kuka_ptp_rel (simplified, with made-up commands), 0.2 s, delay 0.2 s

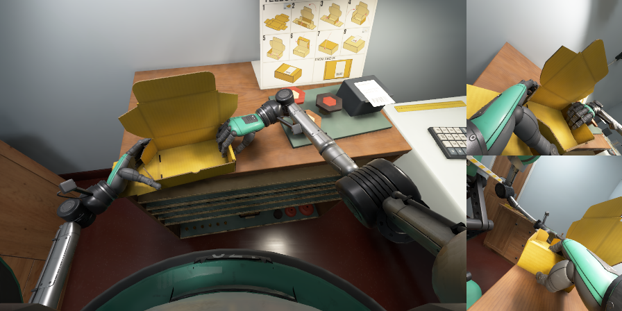R joints 42 8 -34 49 97 -94 -90, 423 13 851, -35 45 -82, -25 80 54, 13, tips 16 32 124, 21 64 126, 4 57 124, -13 56 121, -27 74 109. L joints -23 13 15 102 112 -49 -15, 381 206 878, 25 -96 -11, -97 -25 -2, 96, tips 17 33 111, 21 -124 112, 4 -124 113, -12 -123 111, -27 -116 93. Torso joints 315. Base. Head 0 54. Camera 90 0 1358, 54 0 -84, 0 -100 0

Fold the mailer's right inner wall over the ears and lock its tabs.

R: PTP_REL {A1 -2.08, A2 2.43, A3 -1.20, A4 8.56, A5 -3.14, A6 3.15, A7 4.09}
R: GRIP(0.2)
L: PTP_REL {A1 -0.08, A2 -0.02, A3 0.07, A4 0.03, A5 0.09, A6 -0.08, A7 -0.08}
